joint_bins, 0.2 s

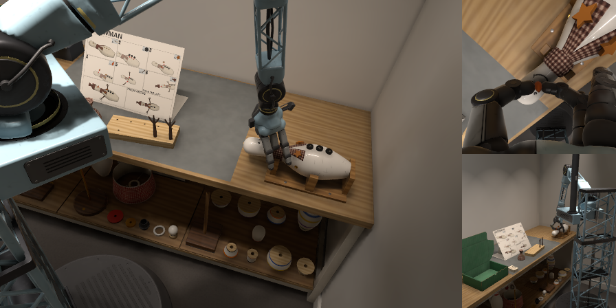R joints 8 61 4 105 26 3 70, 731 -34 120, 21 6 -98, -20 -97 -11, 10, tips 0 -19 157, 30 108 170, 0 14 160, -30 95 177. Torso joints 739. Base. Camera 23 -619 961, 48 51 -71, 79 -61 10

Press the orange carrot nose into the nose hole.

128 127 128 128 128 128 128 20 128 126 128 128 128 128 128 129 128 128 128 128 128 128 128 128
